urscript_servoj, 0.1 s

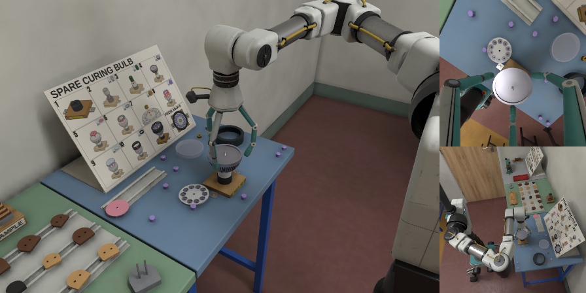R joints 104 42 -96 126 95 -87 165, 495 -98 104, 0 0 -100, 15 -99 0, 99, tips 0 -56 200, 49 28 199, -49 28 199. Torso joints 284. Base. Camera 100 528 644, 45 -69 -57, -83 -55 0
servoj([1.8159, 0.7323, -1.6679, 2.1917, 1.6659, -1.5128, 2.8758])
rq_move(110)
set_thumb([0.000, -0.056, 0.200])
set_index([0.049, 0.028, 0.199])
set_middle([-0.049, 0.028, 0.199])
set_torso([0.284])
set_base([0.000, 0.000, 0.0000])

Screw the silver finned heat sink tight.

servoj([1.8061, 0.7314, -1.6560, 2.1908, 1.6639, -1.5213, 2.5745])
set_middle([-0.049, 0.029, 0.199])
